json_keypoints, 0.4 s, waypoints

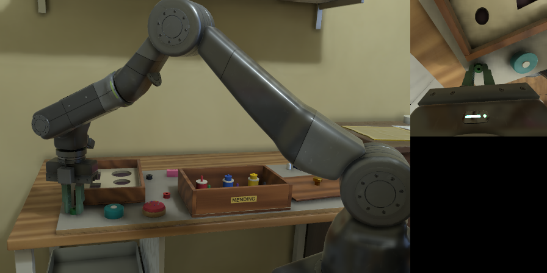R 606 376 28, 0 0 -100, -61 -80 0, 19. Base. Camera -307 580 421, 82 -52 -22, -53 -85 4
{"arm": {"points": [606.6, 376.2, 148.5, 617.8, 391.3, 28.4, 594.4, 360.6, 28.6]}, "base": [0.0, 0.0, 0.000]}

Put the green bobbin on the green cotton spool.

{"arm": {"points": [591.2, 336.4, 186.5, 599.5, 347.7, 66.5, 582.0, 324.8, 66.5]}, "base": [0.1, 0.1, 0.000]}
